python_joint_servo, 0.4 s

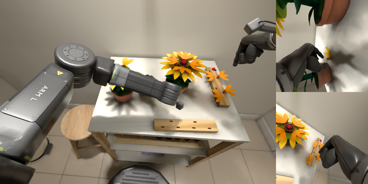R joints 135 66 -124 113 78 -64 53, 490 -321 1048, 0 0 -100, 100 -7 0, 0, tips 21 44 80, 17 48 125, 6 43 74, -10 40 66, -22 39 60. L joints 89 -1 -113 88 42 -98 71, 498 18 845, 13 66 -74, -98 19 -1, 10, tips 15 -29 125, 15 -64 126, 7 -44 74, -10 -40 66, -22 -39 60. Torso joints 275. Base. Head 5 49. Camera 96 3 1358, 61 6 -79, 8 -100 -1
right.servo_j([2.356, 1.145, -2.163, 1.971, 1.356, -1.117, 0.930])
right.gripper.move(0.000)
right.move_thumb(0.021, 0.044, 0.080)
right.move_index(0.017, 0.048, 0.125)
right.move_middle(0.006, 0.043, 0.074)
right.move_ring(-0.010, 0.040, 0.066)
right.move_little(-0.022, 0.039, 0.060)
left.servo_j([1.550, -0.012, -1.977, 1.534, 0.728, -1.715, 1.244])
left.gripper.move(0.010)
left.move_thumb(0.015, -0.029, 0.125)
left.move_index(0.015, -0.064, 0.126)
left.move_middle(0.007, -0.044, 0.074)
left.move_ring(-0.010, -0.040, 0.066)
left.move_little(-0.022, -0.039, 0.060)
torso.move(0.275)
base.move(0.000, 0.000, 0.000)
head.move(0.082, 0.861)

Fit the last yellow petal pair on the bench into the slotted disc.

right.move_index(0.017, 0.048, 0.124)
right.move_middle(0.006, 0.043, 0.075)
left.servo_j([1.550, -0.010, -1.976, 1.529, 0.728, -1.711, 1.240])
left.gripper.move(0.007)
left.move_thumb(0.015, -0.031, 0.124)
left.move_index(0.015, -0.063, 0.125)
left.move_middle(0.006, -0.044, 0.073)
left.move_ring(-0.010, -0.041, 0.064)
left.move_little(-0.021, -0.039, 0.059)
